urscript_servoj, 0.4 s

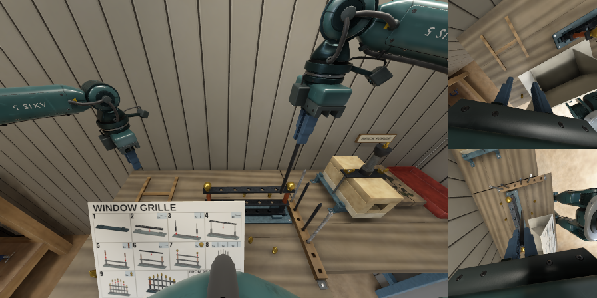R joints 122 44 -95 104 -64 101 152, 408 -180 434, 0 0 -100, -100 1 0, 9. L joints 118 53 -117 99 -74 83 -3, 471 285 300, 0 0 -100, -69 -73 0, 38. Torso joints 498. Base. Camera 116 0 620, 80 0 -60, 0 -100 0
servoj([2.1239, 0.7645, -1.6552, 1.8111, -1.1090, 1.7617, 2.6538]) # right
rq_move(234) # right
servoj([2.0569, 0.9238, -2.0501, 1.7196, -1.2966, 1.4503, -0.0473]) # left
rq_move(167) # left
set_torso([0.498])
set_base([0.000, 0.000, 0.0000])

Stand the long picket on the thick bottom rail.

servoj([2.1082, 0.5315, -1.6576, 1.7228, -1.0833, 1.6856, 2.7139]) # right
rq_move(254) # right
servoj([2.1143, 0.9029, -2.1288, 1.7209, -1.2649, 1.4158, 0.8563]) # left
